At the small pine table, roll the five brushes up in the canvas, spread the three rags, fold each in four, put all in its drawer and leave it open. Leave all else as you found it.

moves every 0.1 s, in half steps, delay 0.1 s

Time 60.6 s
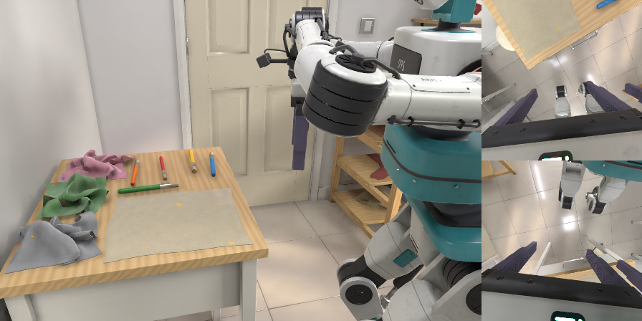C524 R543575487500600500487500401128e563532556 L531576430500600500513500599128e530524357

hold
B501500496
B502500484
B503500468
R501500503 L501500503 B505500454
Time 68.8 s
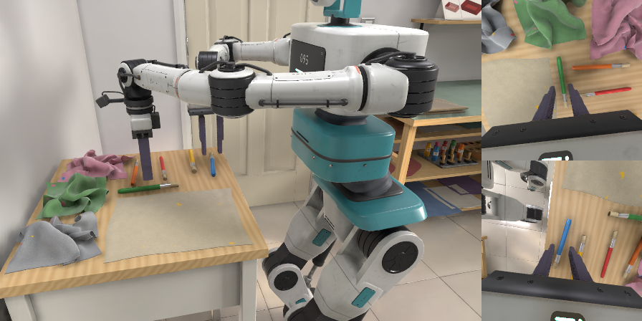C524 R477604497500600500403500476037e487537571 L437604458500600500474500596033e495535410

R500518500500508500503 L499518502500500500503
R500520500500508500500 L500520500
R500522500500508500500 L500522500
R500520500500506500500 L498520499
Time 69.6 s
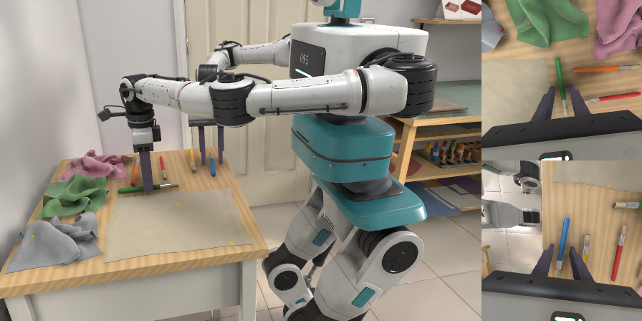C524 R477612497500600500401500487040e487541571 L436612458500600500474500597036e495540411

R500506500 L500508500
R500504500
hold
hold
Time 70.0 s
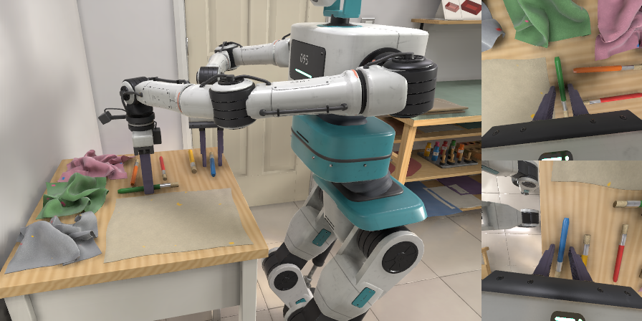C524 R477614497500600500401500489036e488542572 L437614458500600500474500597032e495541411

hold
hold
hold
R500500500500500500474 L500500500500500500477
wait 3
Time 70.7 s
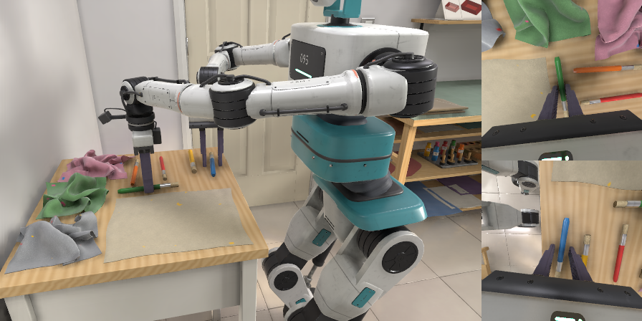C524 R477614497500600500401500489036e488542572 L437614458500600500474500597014e495541411

hold
hold
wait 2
R500498500500500500495
hold
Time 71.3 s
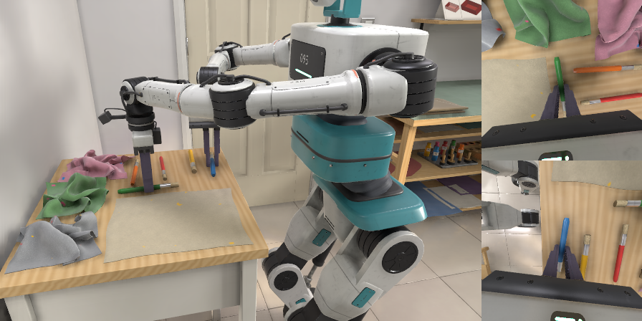C524 R477614497500600500401500489015e488542572 L437614458500600500474500597014e495541411

hold
hold
L498494499
L498488499500502500500
L501480498500506500500
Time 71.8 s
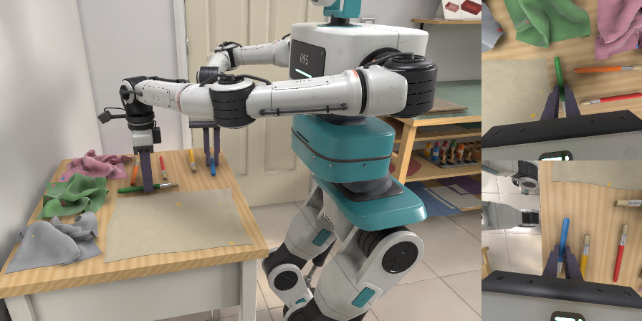C524 R477613497500600500401500489015e488542572 L436613458500600500474500597014e495540411

L502476497500506500500
L501472494500508500500
L501470494498510499500
L501472494498510499500
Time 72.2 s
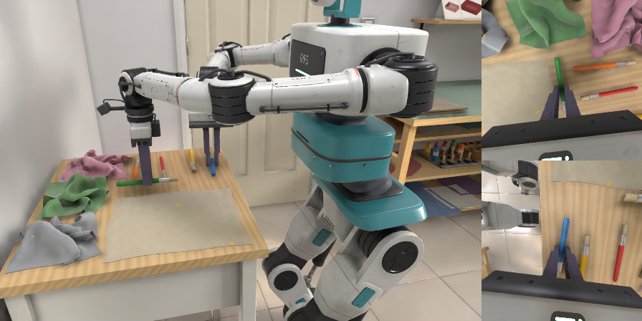C524 R477613497500600500401500489015e488542572 L437607457500600500480500598014e495538409

L502480492500510500500
L502488492500512500500
L503494490500512500500
L506498490500514500500
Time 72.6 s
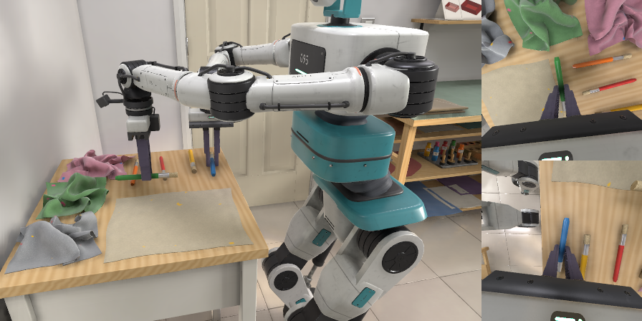C524 R477613497500600500401500489015e488542572 L437603456500600500488500599014e494536407

L508502484500518500500
L511502481501522498500
L515502479501526498500
L518500478500528500500
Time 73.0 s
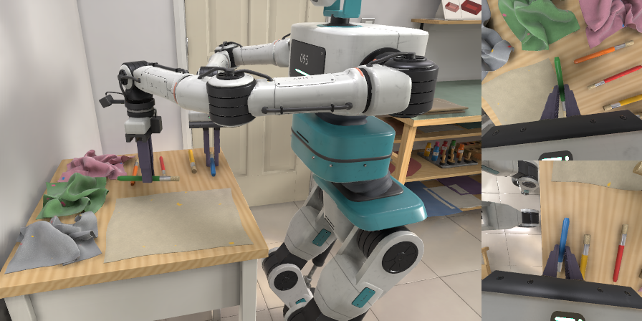C524 R477613497500600500401500489015e488542572 L439603453500600500500500600014e495536402

L520502475500530500500
L521502473498534499500e504494463
L522502471499534497500
L525500471501536498500
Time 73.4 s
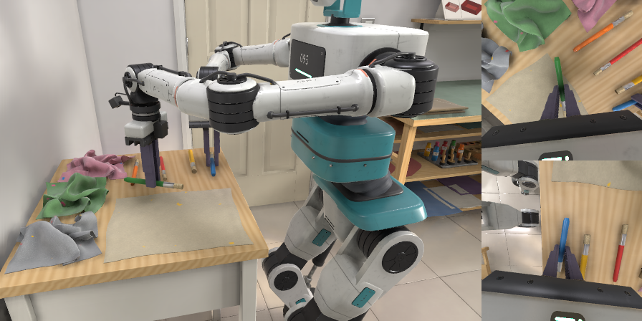C524 R477613497500600500401500489015e488542572 L443604447500600500524500597014e495536393

L526502469500536500500
L526502469500536500500
L526502469499538497500
L526502469499538497500
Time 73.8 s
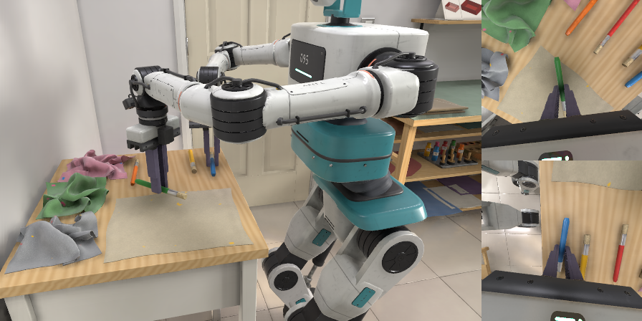C524 R477613497500600500401500489015e488542572 L449604440500600500553500585014e498537383

L526504469500538500500
L526504469500536500500
L527504472500536500500
L525504473498534499500e516496465
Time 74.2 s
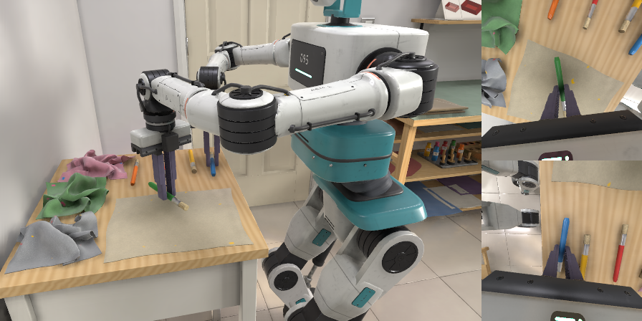C524 R477613497500600500401500489015e488542572 L455605433500600500575500566014e501538374

L523504474499532497500e512492472
L520502475501530498500
L518502478500528500500
R500500500 L516502482500526500500
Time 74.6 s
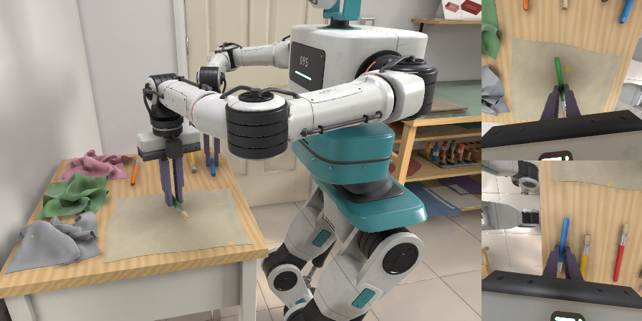C524 R477614497500600500401500489015e488543572 L459606428500600500588500548014e504537367

L515506483498522499500
L511506486498518499500
L509504489500514500500
L506504494500510500500
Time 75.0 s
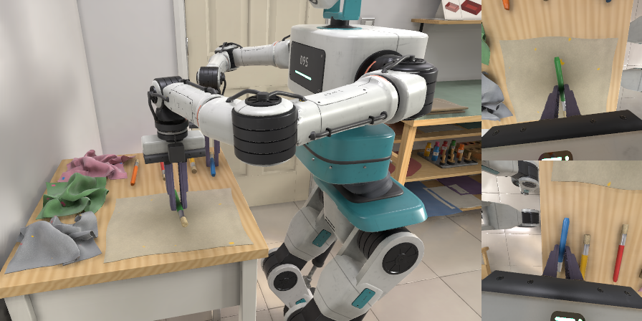C524 R477614497500600500401500489015e488543572 L463607424500600500595500531014e506537363

L501506498500508500500
L500510500500506500500
L500512500500504500500
L500514500500504500500
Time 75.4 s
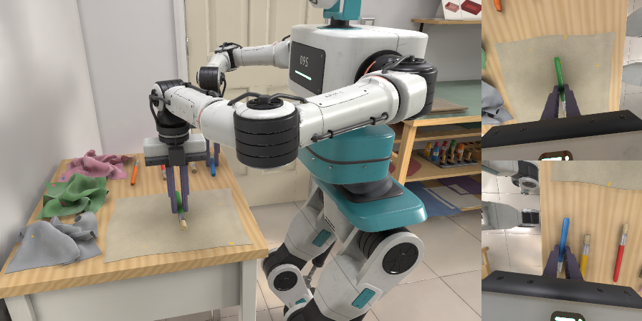C524 R477614497500600500401500489015e488543572 L463608424500600500597500525014e507538362

L500516500500504500500
L500516500500504500500
L500514500
L500510500
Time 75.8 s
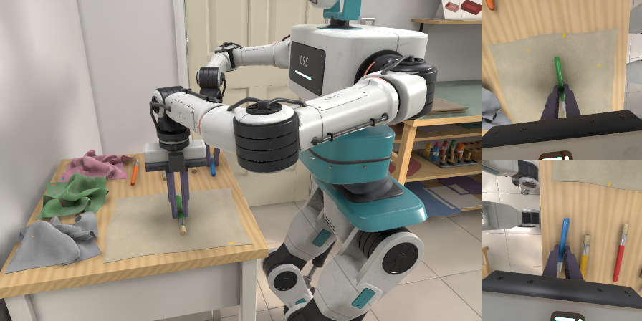C524 R477614497500600500401500489015e488543572 L463611423500600500597500523014e507540363

L500506500
L500504500
L500502500500502500500
hold
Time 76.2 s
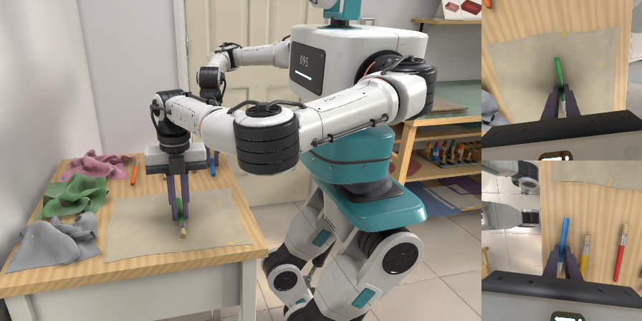C524 R477614497500600500401500489015e488543572 L463613423500600500597500523014e507541363

hold
L500500500500500500515
L500500500500500500511
hold
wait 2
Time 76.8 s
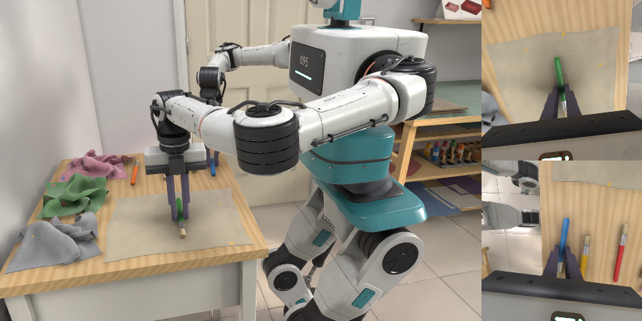C524 R477614497500600500401500489015e488543572 L463613423500600500598500522026e507541363

hold
hold
hold
L501492498
L502482497
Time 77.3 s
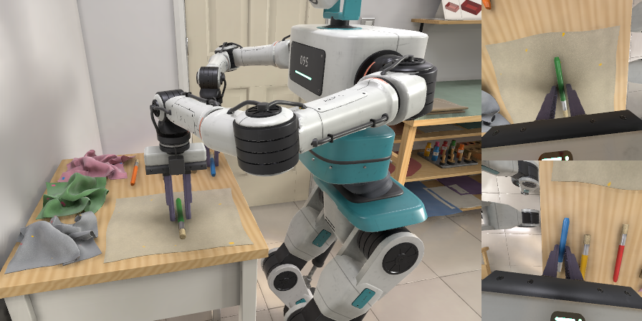C524 R477614497500600500401500489015e488543572 L463613423500600500598500522025e507541363

L501472494
R500498500 L500466493
R498490499 L501466491
R499478497499500502500 L505468489500500500504
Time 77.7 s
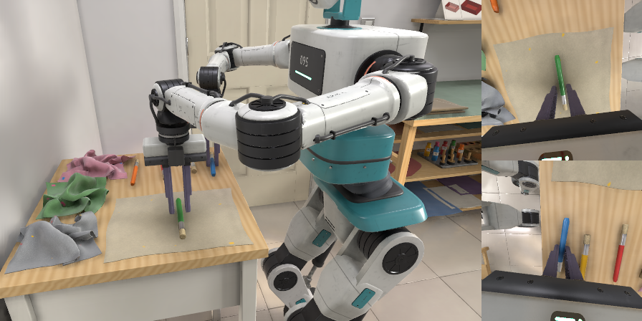C524 R477613497500600500401500489015e488543572 L464606422500600500598500522025e508538362

R500466493500500504500 L509474482
R498460492500500504500 L517480473
R497466489500500504500 L528484458
R497474486499500506500 L539484447500500500506
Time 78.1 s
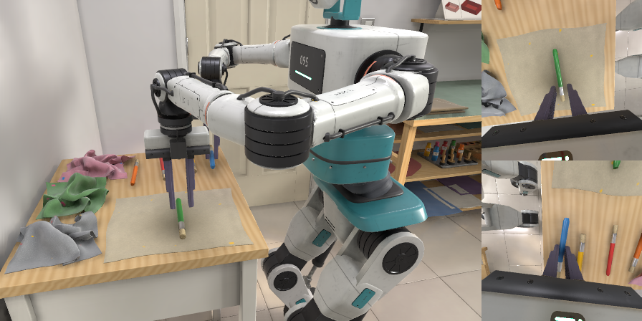C524 R476606496497600499401497489015e487540571 L466601417500600500598500522029e510536358

R496486479498500508500 L547486437
R495496469499500509500 L553486432501500498505e561486441
R493502454497498512500 L556486426
R491502441496496514500 L558488423498500499505
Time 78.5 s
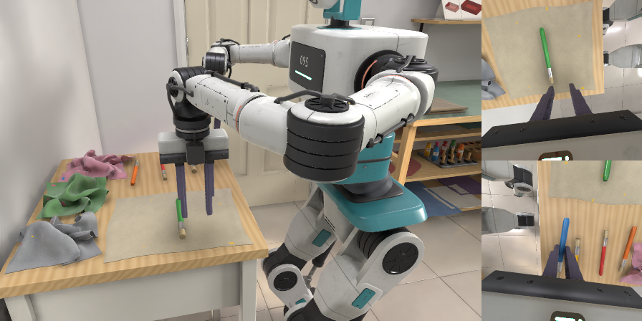C524 R475603490491600498401490488015e484539568 L477598403499600501598500522040e522534345

R492502428497496517500 L558490428
R491502418498496520500 L555490433499500497504
R489504409496496521500 L549492438
R488504404495496523500 L541494448
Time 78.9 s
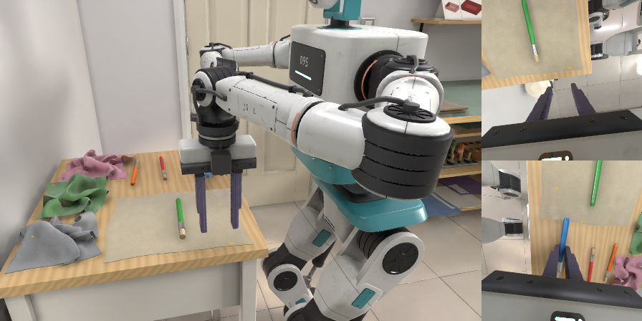C524 R474604473477597496404477486015e476541553 L490595387500600500598500522049e540533334

R487504401494496522500e476500397 L529496464
R488502399494496522500 L519498476
R490502400495496523500
R490502405496496521500 L502500497500500500505
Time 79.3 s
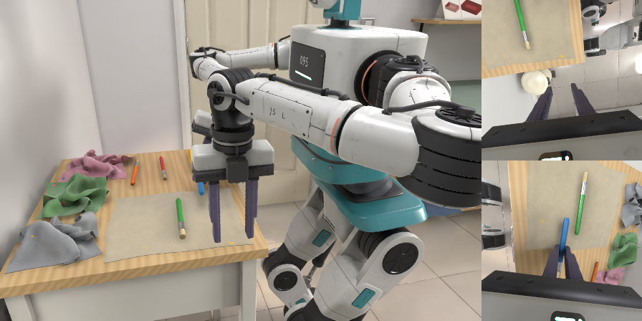C524 R471605451462592492409461484015e470542530 L495595380500600500598500522049e551533330

R490502412498496520500
R490502419496496519500 L500500500
R493502430495496516500
R495502443497496512500 L500500500500500500496
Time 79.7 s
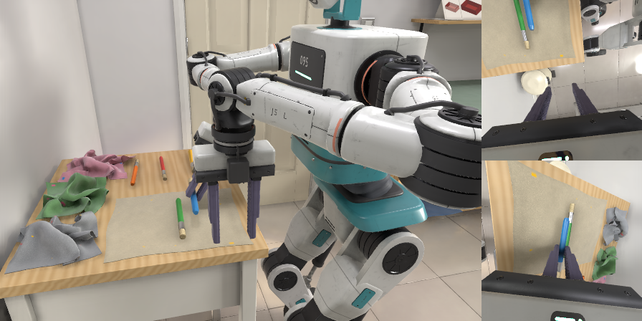C524 R469605432449585489417448483015e471543509 L495595380500600500598500522054e551533330

R495502462499498509500
R496500476499498506500
R500500488 L500500500500500500507
R499500497
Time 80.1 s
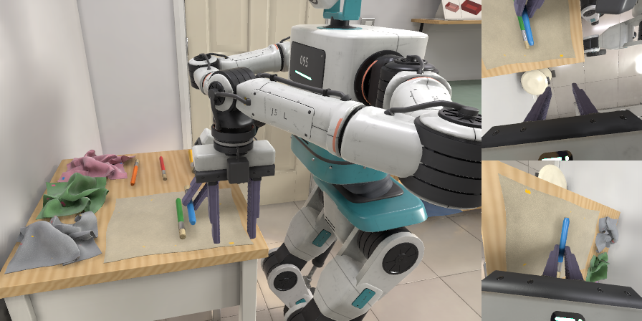C524 R468606425444582488420442482015e473543500 L495595380500600500598500522050e551533330

hold
hold
hold
hold
R500504500500500496500
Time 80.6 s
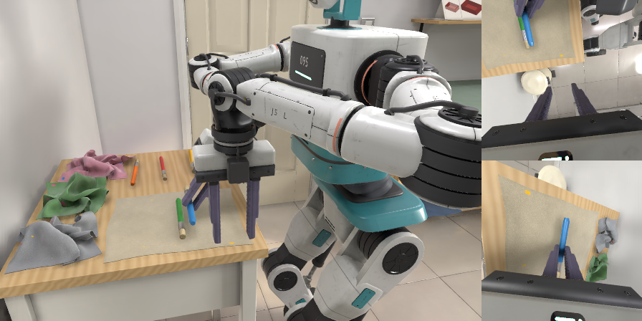C524 R468606425444582487420442482015e473543500 L495595380500600500598500522051e551533330

R498508499501500494500
R496512500502500489500
R496516500502500485500
R496518500502500485500
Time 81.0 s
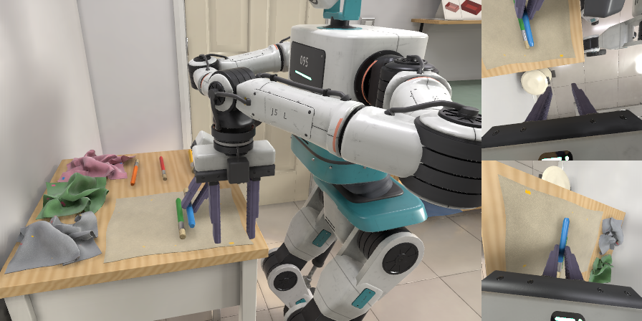C524 R468608424449585488417448482015e473544501 L495595380500600500598500522051e551533330

R497516498504500486500
R497514498503500488500
R498510499502500492500
hold
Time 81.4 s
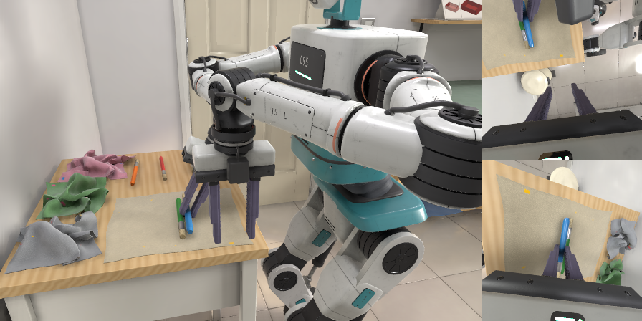C524 R467611424458590491412457481015e473545502 L495595380500600500598500522051e551533330

hold
hold
R500500500500500500514
R500500500500500500506
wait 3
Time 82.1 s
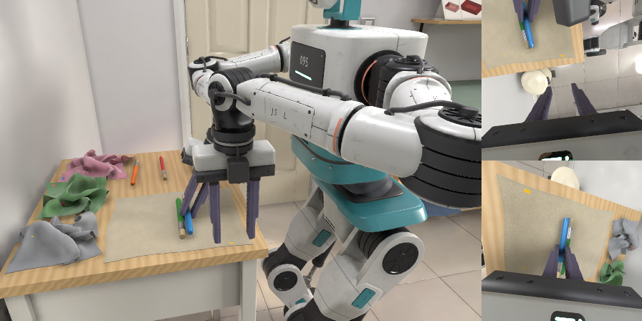C524 R467611424459591491412458480023e473545502 L495595380500600500598500522051e551533330

hold
hold
hold
R502488504
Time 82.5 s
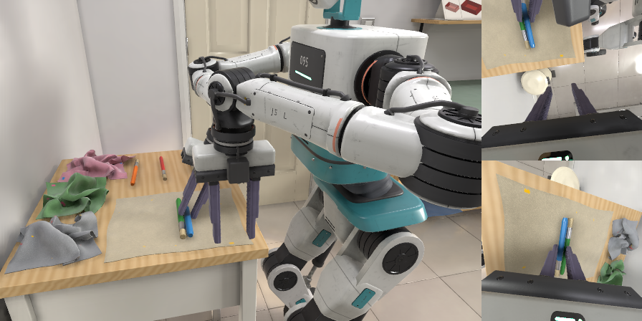C524 R467611424459591491412458480021e473545502 L495595380500600500598500522051e551533330

R508476507
R509468512
R510470518
R507480523501500498500
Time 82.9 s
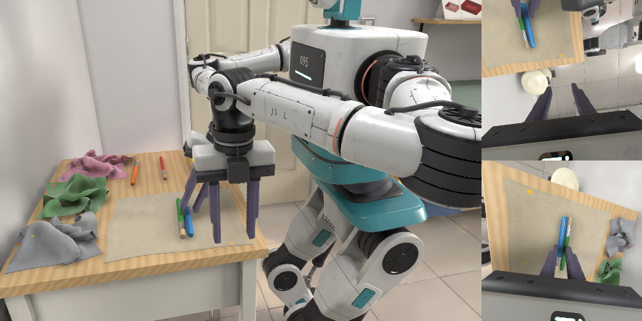C524 R468607426459591491412458480021e472543503 L495595380500600500598500522051e551533330

R505492531500500496503
R500500547501500494500
R498502562503500490505
R497500575503500488500
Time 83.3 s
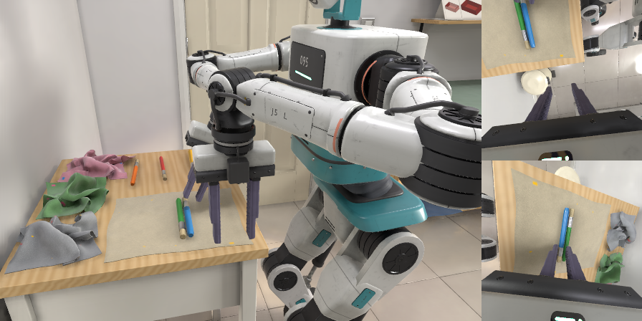C524 R469604431460591491411459480021e471542510 L495595380500600500598500522051e551533330

R492500586502500485503
R490502597503500483500
R488500600506502483504
R488500605507502481500
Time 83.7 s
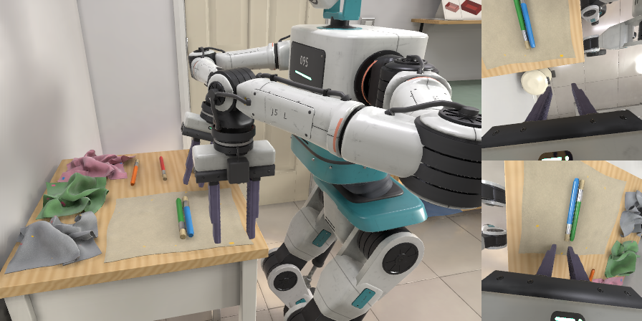C524 R468604452471595492407470479029e470542530 L495595380500600500598500522051e551533330

R487500607505500480503
R485500606505500480500
R486500601506500483500
R485502594505502484500 L500500500
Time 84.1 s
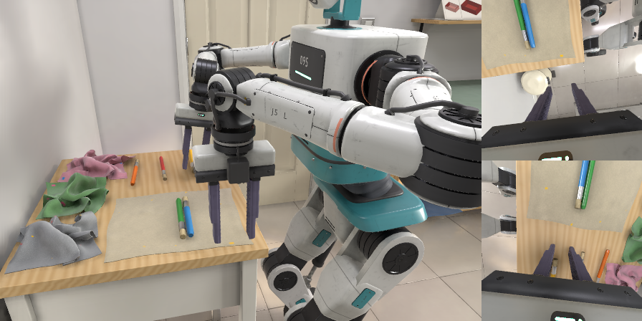C524 R465604475485599496403485479036e476541553 L495595380500600500598500522051e551533330

R488502586505502484504
R489500573504500486500
R492500560503500490500
R494500545504500493500
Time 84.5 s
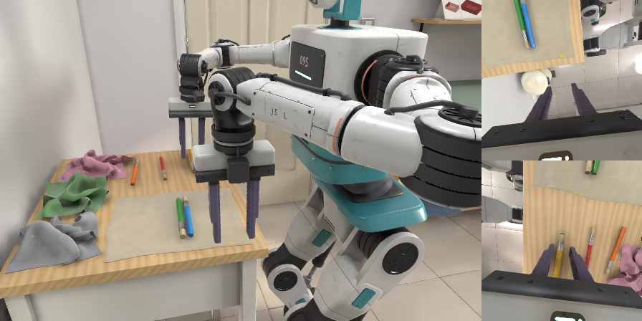C524 R462604492495600498402495479040e484540567 L495595380500600500598500522051e551533330

R496502530
R496512519
R497522512
R497528510
